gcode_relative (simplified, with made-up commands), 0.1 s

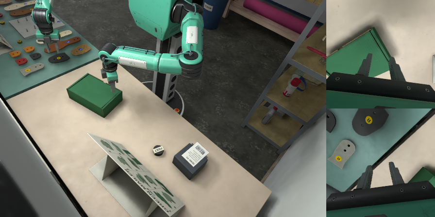R 612 -296 160, -1 -1 -100, -78 62 0, 40. L 551 160 162, 0 0 -100, 47 88 0, 40. Base. Camera 1036 839 987, -53 -37 -76, -67 74 11

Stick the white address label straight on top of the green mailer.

T1 G91 G1 X0.6 Y-0.6 Z-0.6
T2 G91 G1 X0.6 Y-0.6 Z-0.3
M100 (base) -2.4 0.1 0.6
